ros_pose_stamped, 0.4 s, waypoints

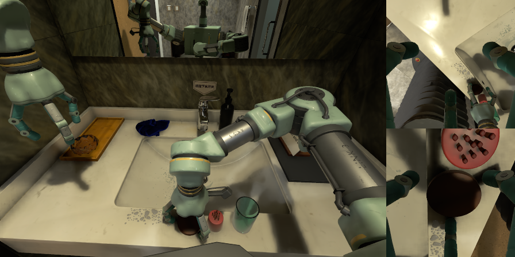R 348 -49 15, 0 0 -100, -81 59 0, 87, tips 0 -51 147, 45 26 147, -44 26 146. L 498 249 253, 0 0 -100, 94 -33 0, 88, tips 0 52 147, 45 -26 147, -45 -26 147. Base. Head -10 36. Camera 112 -14 504, 79 -14 -59, -17 -98 0
right_pose: {position: {x: 0.3481, y: -0.0489, z: 0.0152}, orientation: {x: -0.452, y: 0.892, z: 0.001, w: 0.003}}
right_gripper: {position: 0.0867}
right_thumb: {thumb_x: 0.0000, thumb_y: -0.0512, thumb_z: 0.1469}
right_index: {index_x: 0.0451, index_y: 0.0256, index_z: 0.1466}
right_middle: {middle_x: -0.0441, middle_y: 0.0257, middle_z: 0.1464}
left_pose: {position: {x: 0.4984, y: 0.2493, z: 0.2527}, orientation: {x: 0.816, y: 0.578, z: -0.003, w: 0.001}}
left_gripper: {position: 0.0877}
left_thumb: {thumb_x: 0.0000, thumb_y: 0.0520, thumb_z: 0.1467}
left_index: {index_x: 0.0448, index_y: -0.0257, index_z: 0.1465}
left_middle: {middle_x: -0.0449, middle_y: -0.0260, middle_z: 0.1467}
base: {forward: 0.0000, left: 0.0000, turn_left: 0.000}
head: {pan: -0.174, tilt: 0.628}

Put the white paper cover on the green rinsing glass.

right_pose: {position: {x: 0.3481, y: -0.0489, z: 0.0232}, orientation: {x: -0.452, y: 0.892, z: 0.000, w: 0.003}}
right_gripper: {position: 0.0872}
right_thumb: {thumb_x: 0.0000, thumb_y: -0.0515, thumb_z: 0.1470}
right_index: {index_x: 0.0453, index_y: 0.0257, index_z: 0.1466}
right_middle: {middle_x: -0.0443, middle_y: 0.0260, middle_z: 0.1463}
left_pose: {position: {x: 0.4985, y: 0.2491, z: 0.2527}, orientation: {x: 0.818, y: 0.575, z: -0.002, w: -0.002}}
left_gripper: {position: 0.0881}
left_thumb: {thumb_x: 0.0000, thumb_y: 0.0522, thumb_z: 0.1472}
left_index: {index_x: 0.0447, index_y: -0.0263, index_z: 0.1468}
left_middle: {middle_x: -0.0460, middle_y: -0.0268, middle_z: 0.1470}
base: {forward: 0.0000, left: 0.0001, turn_left: 0.001}
head: {pan: -0.157, tilt: 0.633}
